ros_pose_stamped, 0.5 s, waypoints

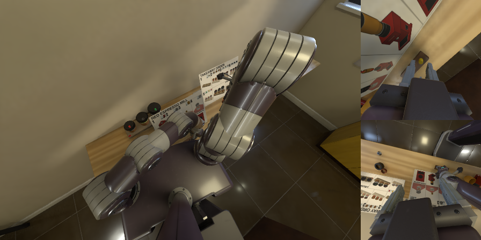R 241 -406 399, 0 0 -100, -53 85 0, 94. L 244 -251 63, 1 0 -100, -79 -61 0, 30. Base. Camera -1 -29 934, 42 -18 -89, -40 -91 0
right_pose: {position: {x: 0.2409, y: -0.4063, z: 0.3988}, orientation: {x: -0.278, y: 0.960, z: -0.002, w: 0.000}}
right_gripper: {position: 0.0940}
left_pose: {position: {x: 0.2438, y: -0.2513, z: 0.0625}, orientation: {x: 0.897, y: -0.442, z: 0.005, w: 0.000}}
left_gripper: {position: 0.0305}
base: {forward: 0.0000, left: 0.0000, turn_left: 0.000}

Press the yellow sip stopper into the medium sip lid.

right_pose: {position: {x: 0.2418, y: -0.4056, z: 0.3989}, orientation: {x: -0.282, y: 0.959, z: -0.003, w: 0.002}}
left_pose: {position: {x: 0.2433, y: -0.2516, z: 0.0303}, orientation: {x: 0.898, y: -0.441, z: 0.000, w: -0.001}}
base: {forward: 0.0000, left: 0.0001, turn_left: 0.000}
